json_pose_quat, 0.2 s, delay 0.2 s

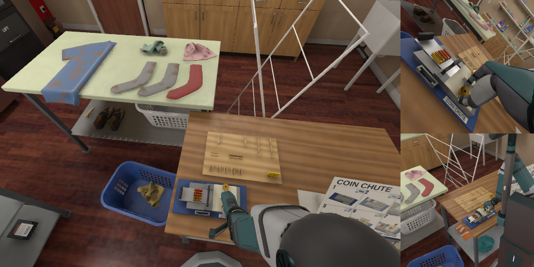R 60 404 69, 0 0 -100, 4 100 0, 15, tips 14 25 124, 15 65 126, 7 45 71. Base. Head 85 55. Camera -54 245 826, 5 57 -82, 100 -9 0
{"arm": {"position": [0.060, 0.404, 0.069], "rotation": [0.002, -0.021, -1.000, -0.002], "gripper": 0.015, "thumb": [0.014, 0.025, 0.124], "index": [0.015, 0.065, 0.126], "middle": [0.007, 0.045, 0.071]}, "base": [0.000, 0.000, 0.000], "head": [1.482, 0.958]}

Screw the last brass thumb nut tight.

{"arm": {"rotation": [0.002, -0.021, -1.000, -0.001], "gripper": 0.011, "thumb": [-0.002, 0.029, 0.124], "index": [0.031, 0.061, 0.126], "middle": [0.007, 0.044, 0.071]}, "head": [1.481, 0.959]}
